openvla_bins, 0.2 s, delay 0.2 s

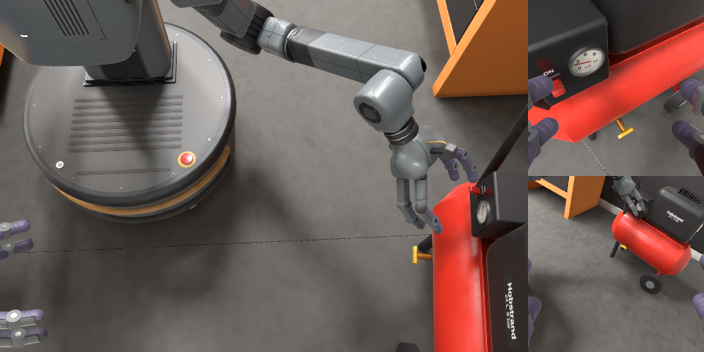R -357 154 688, 88 -14 46, 44 63 -64, 151, tips 22 -87 176, 22 87 176, -22 87 176, -22 -87 176. L 368 47 929, 59 69 41, -63 72 -29, 116, tips 22 68 176, 22 -67 176, -22 -67 176, -22 67 176. Camera 1360, 0 -38 -92

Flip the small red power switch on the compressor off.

128 128 128 128 128 128 255 128 128 128 128 128 128 128 128 128 128 128 128 127 133 139 128 127 128 196 128 128 128 128 128 128 128 128 128 128 128 128
